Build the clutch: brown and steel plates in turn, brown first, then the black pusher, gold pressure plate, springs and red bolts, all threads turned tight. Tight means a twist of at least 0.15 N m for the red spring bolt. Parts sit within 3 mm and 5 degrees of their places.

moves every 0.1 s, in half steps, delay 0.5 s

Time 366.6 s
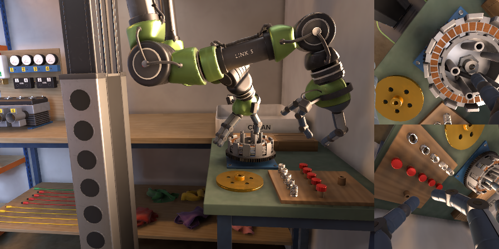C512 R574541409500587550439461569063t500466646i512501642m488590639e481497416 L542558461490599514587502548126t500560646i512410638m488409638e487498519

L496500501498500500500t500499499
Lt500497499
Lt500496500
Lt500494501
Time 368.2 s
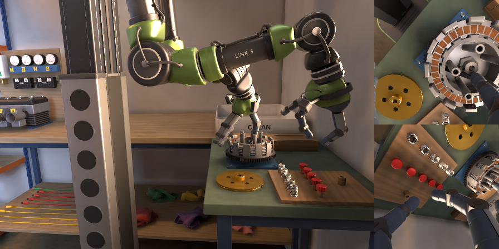C512 R574541409500587549439461569063t500466646i512501642m488590639e481497416 L542558461490599513586502552126t500560646i512410638m488409638e487498519

L496500502500498500500t500494500
Lt500492501
Lt500494502
Lt500497502
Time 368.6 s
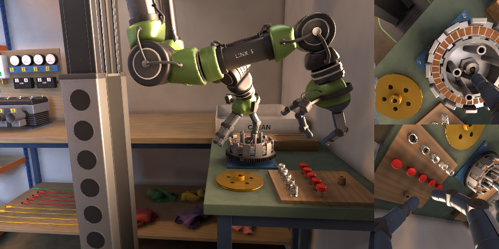C512 R574541409500587549439461569063t500466646i512501642m488590639e481497416 L541558461489599513584502553126t500561645i512410638m488409638e488498518

Lt500497502
Lt500497502
Lt500496502
Lt500494502
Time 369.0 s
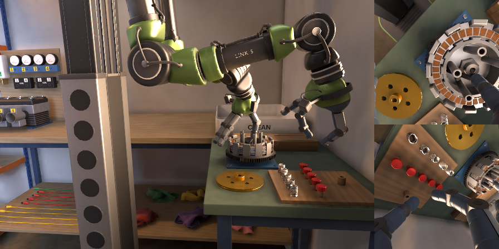C512 R574541409500587549439461569063t500466646i512501642m488590639e481497416 L541557462489599513584502554126t500559644i512410638m488409638e487498519

Lt500492502
Lt500490501
L496502501500498502500t500492500
L496502501t500494500
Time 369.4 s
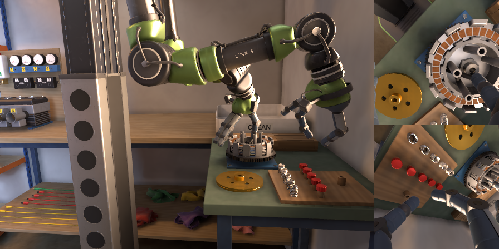C512 R574541409500587550439461569063t500466646i512501642m488590639e481497416 L541557461489599513584502554126t500561645i512410638m488409638e488498518

L496502502498496502500
L496502502498496502500t500494500
L494502503498494502500t500493500
hold
L496502502500496500500t500493501
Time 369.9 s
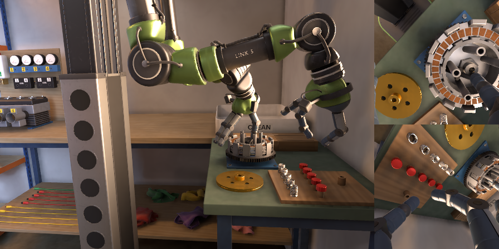C512 R574541409500587549439461569063t500466646i512501642m488590639e481497416 L541557462489599513584502555126t500559646i512410638m488409638e488498518

L496502502500496500500t500494502
Lt500496502
Lt500497502
L496502502498498502500t500497502
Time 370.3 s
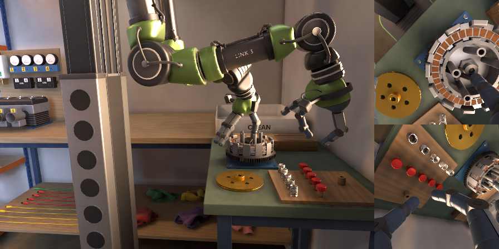C512 R574541409500587549439461569063t500466646i512501642m488590639e481497416 L542557462489599512583502556126t500559645i512410638m488409638e488498518

Lt500496502
Lt500495501
Lt500493500
Lt500495500
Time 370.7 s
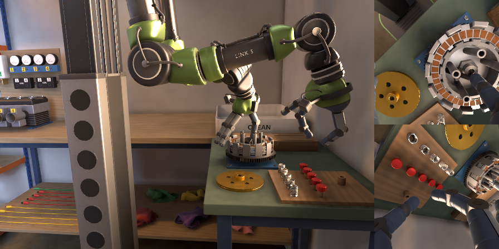C512 R574541409500587549439461569063t500466646i512501642m488590639e481497416 L542557462489599512581502558126t500559645i512410638m488409638e488498518

L494504503500500502500
L494502503t500495499
L494502503t500495500
L495502505
L495502505t500495501
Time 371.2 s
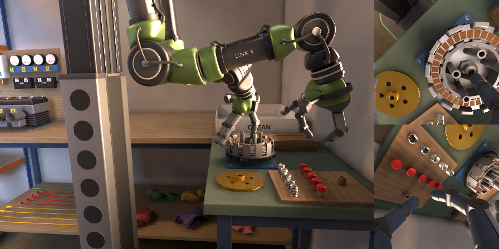C512 R574541409500587549439461569063t500466646i512501642m488590639e481497416 L542557462489599512581502559126t500559646i512410638m488409638e488498518

L495500505t500494502
L494500503t500495502
Lt500496502
Lt500496502
hold
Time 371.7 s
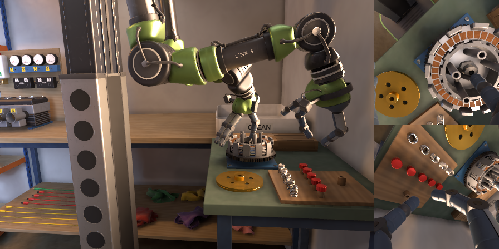C512 R574541409500587549439461569063t500466646i512501642m488590639e481497416 L541557462489599512581502559126t500559645i512410638m488409638e488498518

hold
Lt500494500
L496502502t500495500
L499502504t500496499
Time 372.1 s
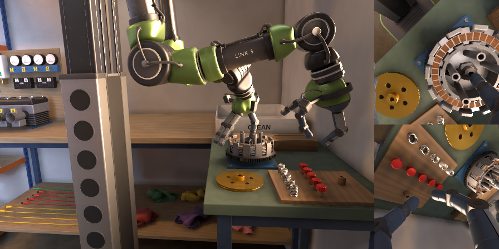C512 R574541409500587549439461569063t500466646i512501642m488590639e481497416 L541557462489599512581502559126t500559645i512410638m488409638e488498519

L499500504
L499498504
hold
L500496502t500497501
L501494504t500498501
L501488504t500499502
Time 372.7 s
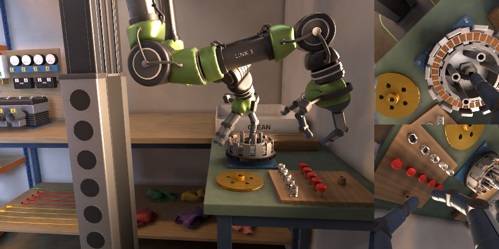C512 R574541409500587549439461569063t500466646i512501642m488590639e481497416 L541557463489599512581502559126t500559645i512410638m488409638e488498519

L501484504
L500482502t500502500
L500482502
L500484502
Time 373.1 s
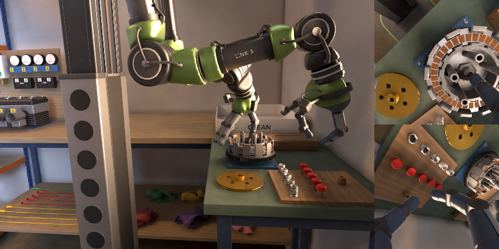C512 R574541409500587550439461569063t500466646i512501642m488590639e481497416 L541557463488599512581502559126t500558645i512410638m488409638e487498519

hold
hold
L498498502
hold
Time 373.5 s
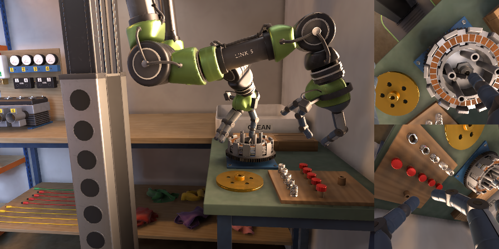C512 R574541409500587550439461569063t500466646i512501642m488590639e481497416 L541555463488599512581503559126t500557647i512410638m488409638e487498519

hold
L498492502
L498484502
L498476500
L498472500
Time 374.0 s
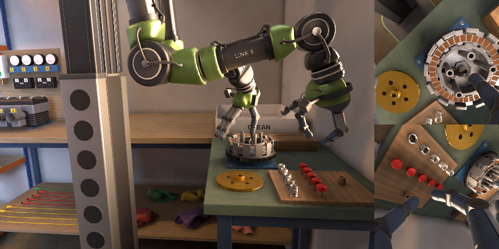C512 R574541409500587550439461569063t500466646i512501642m488590639e481497416 L542553463488599512581503559126t500558646i512410638m488409638e487498519

L498472500
L498474502
hold
L498492502
hold
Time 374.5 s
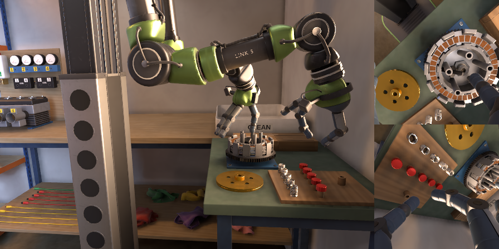C512 R574541409500587550439461569063t500466646i512501642m488590639e481497416 L542551464488599512581503559126t500558646i512410638m488409638e487498519

hold
Lt500488501i500508504
hold
Lt500488501i500508504
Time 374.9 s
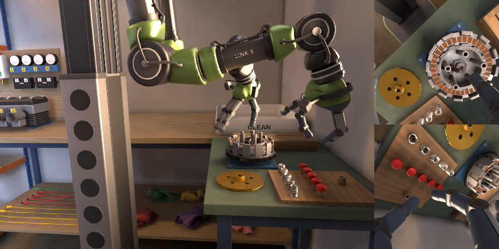C512 R574541409500587550439461569063t500466646i512501642m488590639e481497416 L542546464488599512581503559126t500558646i512410638m488409638e488498519

Lt500488500i500508504
Lt500488500i500508504
Lt500489499i500508503
Lt500490499i500509503
Lt500491500i500509503
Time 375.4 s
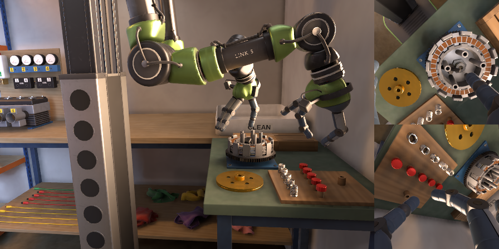C512 R574541409500587550439461569063t500466646i512501642m488590639e481497416 L542546464488599512581503559121t500550647i512415641m488409638e488498519

Lt500493500i500509503
Lt500493500i500509502
Lt500493499i500509502
Lt500493499i500509502
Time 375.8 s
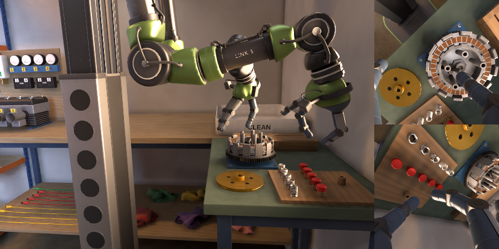C512 R574541409500587550439461569063t500466646i512501642m488590639e481497416 L542546464488599512581503559105t500538647i512423645m488409638e488498519

Lt500493500i500509502
Lt500494500i500509502
L501500504498506500500t500495500i500509501
L502498504496512501500i500509501
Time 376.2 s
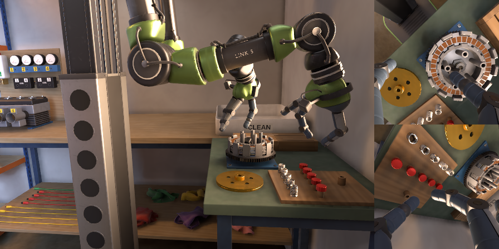C512 R574541409500587550439461569063t500466646i512501642m488590639e481497416 L542546464488599512581503559088t500527646i512434648m488409638e488498519

L505498505494518501500i500509501
L507498507494522503500i500509500
L507500507494524503500i500509500
L507500507494524503500i500509500
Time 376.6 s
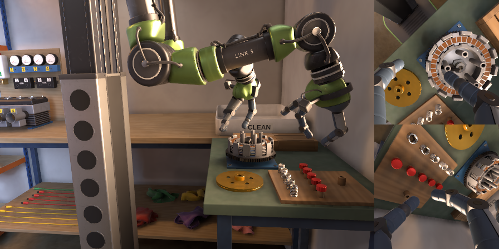C512 R574541409500587550439461569063t500466646i512501642m488590639e481497416 L542546464488599512581503559075t500519646i512445651m488409638e488498519

L507500507492524503500i500509500
L507498507492526503500i500509499
L507498507492526503500i500509499
L507500507494526501500i500509499
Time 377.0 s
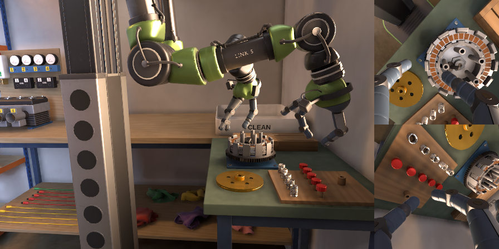C512 R574541409500587550439461569063t500466646i512501642m488590639e481497416 L543546464488599511586505551067t500516646i512456652m488409638e487498521

L509500507492524501500i500509499
L507500507492524503500i500508498
L507500507492524503500i500508498
L507498505494526503500i500507498
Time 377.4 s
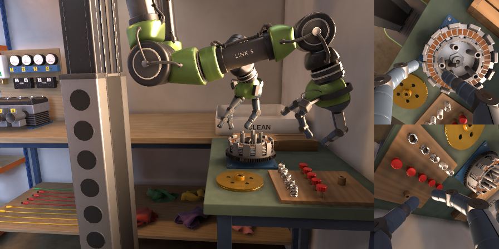C512 R574541409500587550439461569063t500466646i512501642m488590639e481497416 L544546465487599509592509537061t500516646i512466651m488409638e485498524

L509498505494526501500i500506498
L509498507494524503500i500505498
L507500507492524503500
L507500507492524503500
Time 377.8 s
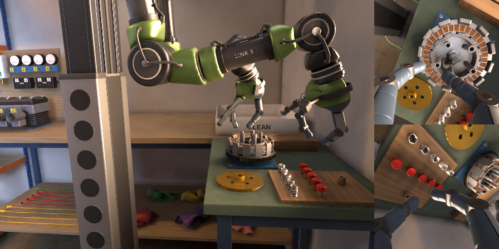C512 R574541409500587550439461569063t500466646i512501642m488590639e481497416 L546546466487599506597511522056t500516646i512476650m488409638e483498526

L507500507492524501500
L507498507492524501500
L507500507494524503500
L507502505494522503500
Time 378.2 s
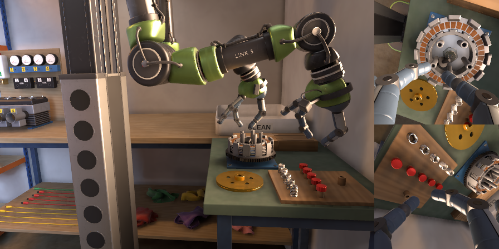C512 R574541409500587550439461569063t500466646i512501642m488590639e481497416 L548546467486599505599514506052t500516646i512484647m488409638e482498528

L504506503496516502500
L502510502496510501500
L498514502
L498514502
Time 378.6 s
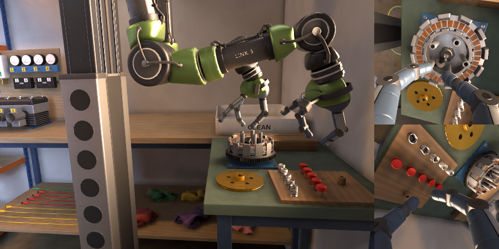C512 R574541409500587549439461569063t500466646i512501642m488590639e481497416 L549546468485599503599515493052t500516646i512485647m488409638e480498530

hold
L498504502
hold
hold
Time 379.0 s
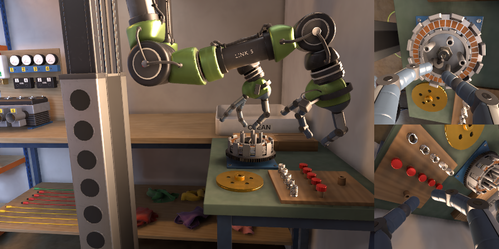C512 R574541409500587549439461569063t500466646i512501642m488590639e481497416 L551547468484599502597516480052t500516646i512485647m488409638e480498530

hold
L498502500
L498508500
L498514500
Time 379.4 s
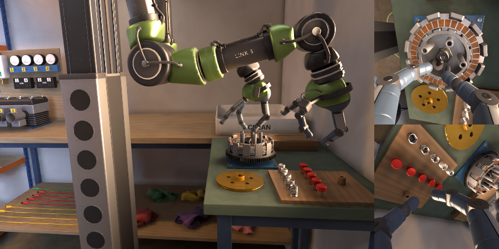C512 R574541409500587549439461569063t500466646i512501642m488590639e481497416 L551549468484599501597516479052t500516646i512485647m488409638e480498530

L498516500
L498518502
L498518502500500502500
L500518502
L500516500
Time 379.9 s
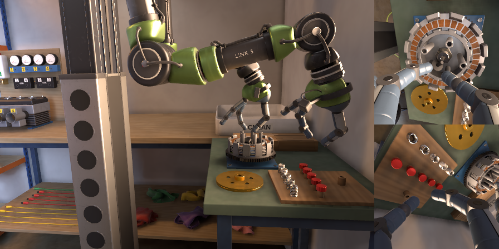C512 R574541409500587549439461569063t500466646i512501642m488590639e481497416 L551550468484599501597516479052t500516646i512485647m488409638e480498530

L500516500498500500500
L498512500
hold
hold
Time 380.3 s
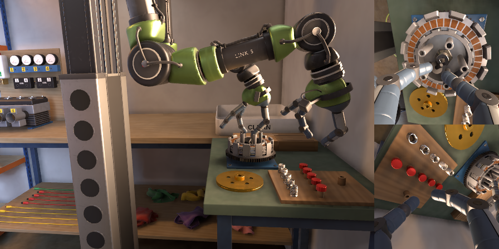C512 R574541409500587549439461569063t500466646i512501642m488590639e481497416 L550553468484599501596516479052t500516646i512485647m488409638e479498530

L498500500
hold
hold
L498502502
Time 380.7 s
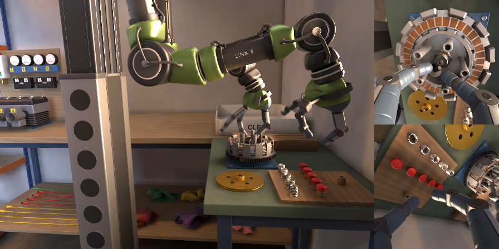C512 R574541409500587549439461569063t500466646i512501642m488590639e481497416 L551556468483599501596517479052t500516646i512485647m488409638e480498530

L498504502
L498506502502498500500
L498506500
L498506500502498498500
L498508500
L496508502500498498500
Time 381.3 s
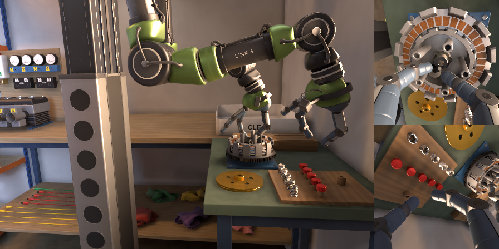C512 R574541409500587549439461569063t500466646i512501642m488590639e481497416 L551557468483599501596517479052t500516646i512485647m488409638e480498530

L496506502
hold
hold
hold
